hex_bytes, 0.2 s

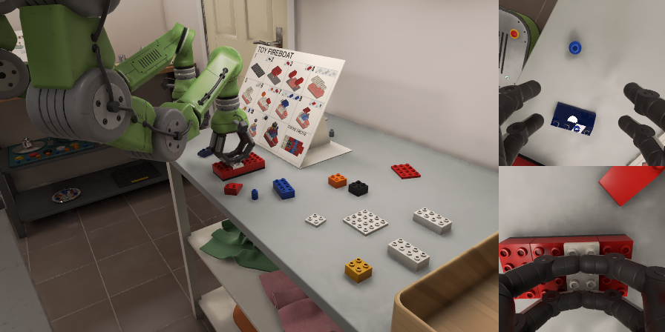R -73 436 927, 0 100 1, -88 0 -48, 0, tips 18 -7 130, 18 4 130, -18 5 130, -18 -6 130. L -200 393 1102, 0 100 0, 46 0 89, 78, tips 19 47 146, 18 -47 147, -18 -47 146, -18 47 147. Base. Camera 469, -3 44 90, 100 7 0

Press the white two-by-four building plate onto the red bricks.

80E80E83E800800800FFF8007DB81980082F81B8008318208007D38218007FA7FC800800800627800800800800800800800800800800800800800800800
